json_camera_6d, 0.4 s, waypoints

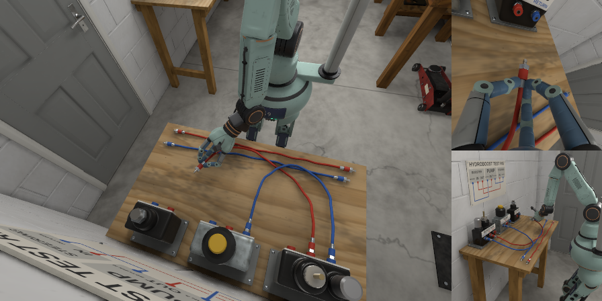R -83 35 762, -64 66 40, -56 -75 35, 4, tips 0 -20 145, 5 2 147, -4 2 147. Base. Camera 1631, -8 -50 -86
{"arm": {"position": [-0.083, 0.035, 0.762], "rotation": [-0.532, 0.001, -0.847, -0.556, -0.755, 0.348], "gripper": 0.004, "thumb": [0.000, -0.020, 0.145], "index": [0.005, 0.002, 0.147], "middle": [-0.004, 0.002, 0.147]}, "base": [0.000, 0.000, 0.000]}

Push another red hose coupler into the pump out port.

{"arm": {"position": [-0.033, 0.068, 0.738], "rotation": [-0.378, 0.094, -0.921, -0.777, -0.573, 0.260], "gripper": 0.049, "thumb": [0.000, 0.013, 0.124], "index": [-0.037, -0.021, 0.097], "middle": [0.037, -0.021, 0.098]}, "base": [0.000, 0.000, 0.000]}
